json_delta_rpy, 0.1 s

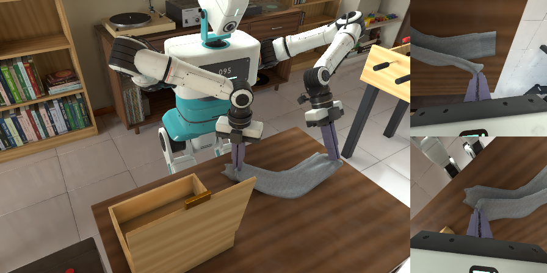R 415 -79 67, 3 3 -100, 68 73 4, 3. L 515 218 85, 53 8 -84, -22 98 -4, 4. Base. Camera 996 -451 718, -72 32 -62, 40 92 0

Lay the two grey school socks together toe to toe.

{"right": {"position": {"x": -8.2, "y": 2.2, "z": -10.1}, "grip": 0.02}, "left": {"position": {"x": -11.0, "y": 3.6, "z": -12.5}, "grip": 0.02}}
